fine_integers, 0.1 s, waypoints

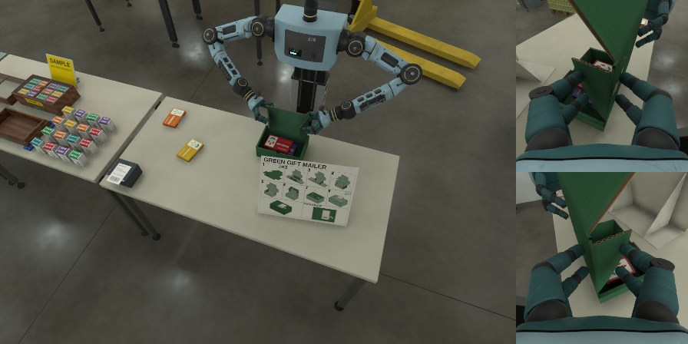R 355 -93 974, 33 85 -42, 93 -37 -1, 45, tips 19 -30 130, 19 31 131, -19 28 130, -19 -28 130. L 351 97 974, 36 -83 -42, -91 -40 2, 46, tips 18 30 131, 19 -32 131, -19 -28 130, -19 29 130. Base. Camera 1439 325 2190, -51 -24 -83, -36 93 -4
35494,-9273,97383,-18443,-12468,-11723,4505,1874,-3016,13010,1857,3108,13080,-1857,2829,13033,-1857,-2836,13009,35137,9735,97414,18767,-12094,11920,4594,1833,3040,13055,1857,-3174,13081,-1857,-2802,13043,-1857,2857,13024,0,0,0

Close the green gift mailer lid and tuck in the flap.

35267,-8264,97529,-18431,-12505,-11716,1300,1876,-1637,12772,1857,787,12514,-1857,842,12498,-1857,-846,12474,34985,8644,97589,18779,-12053,12019,3411,1891,2674,12942,1857,-2405,13013,-1857,-2378,13002,-1857,2432,12983,14,3,1
